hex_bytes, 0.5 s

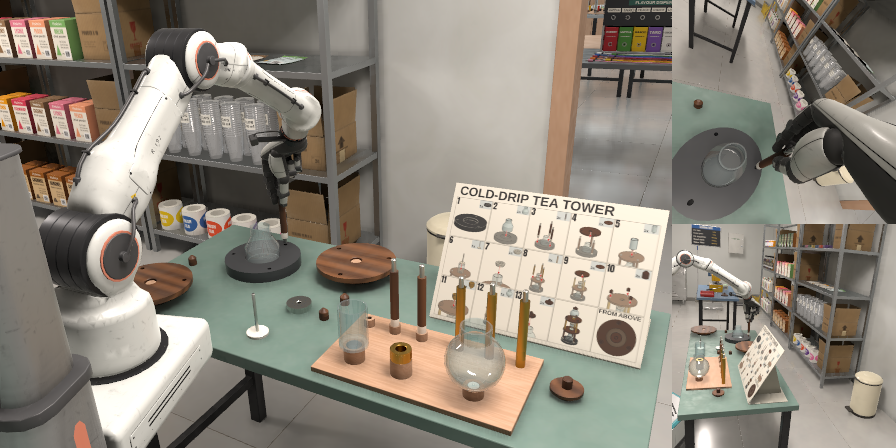R -174 565 1514, 2 100 2, -44 -1 90, 6, tips 21 52 176, 34 77 178, 9 81 178, -14 61 79, -31 60 72. Camera 731, -2 39 92, 100 5 0

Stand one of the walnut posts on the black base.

7FE7F9903800800800FFF800800800800800800800800800800800800800800800
